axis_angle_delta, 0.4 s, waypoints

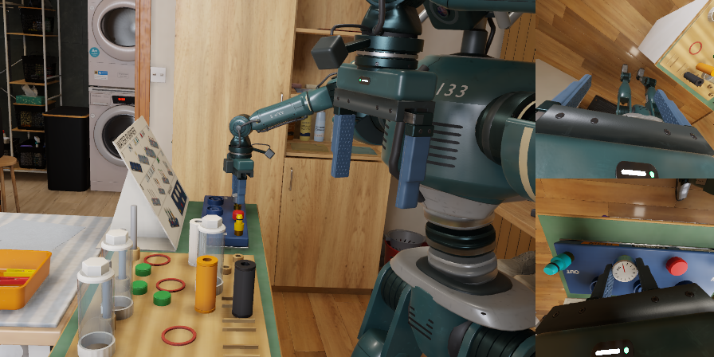R 132 -687 70, 0 0 -100, 8 100 0, 39. L 362 207 375, 0 0 -100, 0 -100 0, 110. Base. Camera 713 658 515, -43 -87 -25, -90 43 7

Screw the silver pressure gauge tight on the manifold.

right position: 0.0 0.0 -0.1; rotation: 0.00 0.00 -1.00 55.3; gripper: 3.5
left position: 0.0 0.0 0.0
base: 0.0 0.0 0.0
